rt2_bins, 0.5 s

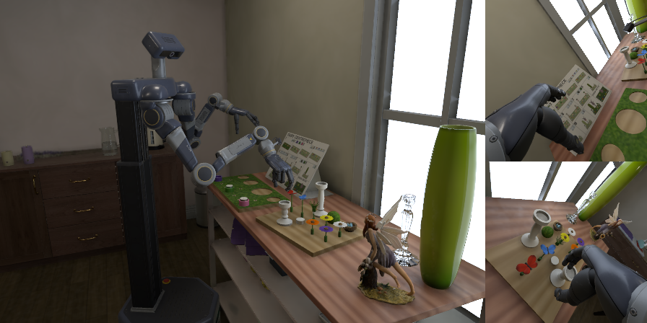R 581 -151 160, 0 0 -100, 78 -62 0, 49, tips 15 15 124, 24 78 125, 7 79 125, -10 40 66, -22 39 59. L 401 301 333, 34 -4 -94, -93 11 -35, 96, tips 15 12 123, 21 -106 124, 4 -106 125, -13 -107 122, -28 -104 102. Base. Camera 543 -1574 638, -9 96 -25, 100 9 -2

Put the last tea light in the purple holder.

0 182 87 92 129 127 78 124 128 128 128 128 128 128 128 128 128 128 128 128 128 128 128 128 128 128 128 128 128 0 128 128 128 128 128 128 128 128 128 128 128 128 128 128 128 128 128 128
